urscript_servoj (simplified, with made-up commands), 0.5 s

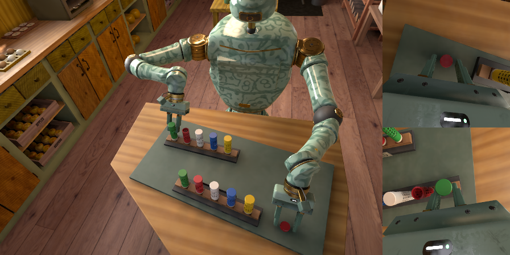R joints 100 61 -78 131 100 -109 -72, 512 -248 93, 50 -4 -87, -7 -100 0, 27. L joints 85 19 -50 55 71 -91 -132, 770 215 30, 50 -4 -87, -7 -100 0, 46. Torso joints 210. Base. Camera 1092 89 808, -62 -27 -74, -29 95 -11
right: servoj([1.7519, 1.0602, -1.3566, 2.2901, 1.7530, -1.8946, -1.2627])
right: rq_move(191)
left: servoj([1.4838, 0.3264, -0.8749, 0.9571, 1.2471, -1.5934, -2.3020])
left: rq_move(149)
set_torso([0.210])
set_base([0.000, 0.000, 0.0000])

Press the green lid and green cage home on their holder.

right: servoj([1.7572, 1.0647, -1.3989, 2.2923, 1.7123, -1.8551, -1.2708])
right: rq_move(164)
set_base([0.000, 0.000, -0.0001])
